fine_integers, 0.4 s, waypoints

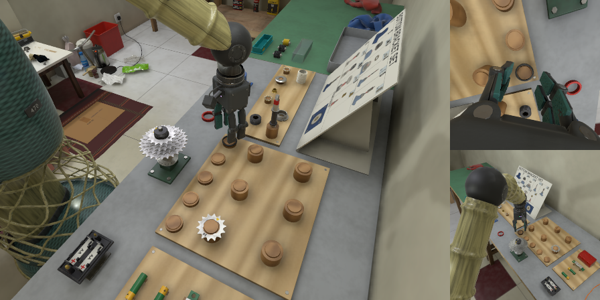R 770 -2 59, -1 0 -100, -64 77 1, 54. Camera 838 -535 546, -10 68 -73, 99 14 -1
77007,-185,5901,10574,-29439,-57,5401

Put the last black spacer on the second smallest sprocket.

77137,-234,2677,10585,-29502,-59,5399
